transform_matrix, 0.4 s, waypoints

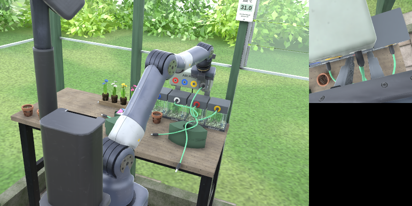R 717 -160 241, 45 -1 -90, -1 -100 0, 29. Base. Camera -679 -376 746, 87 29 -41, 35 -94 7
matrix: 0.895 -0.010 0.445 0.717 -0.008 -1.000 -0.007 -0.160 0.445 0.003 -0.895 0.241; gripper: 0.029
base: 0.000 0.000 0.000

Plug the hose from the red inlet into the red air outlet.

matrix: 0.904 0.100 0.416 0.694 0.091 -0.995 0.042 -0.145 0.418 0.000 -0.908 0.271
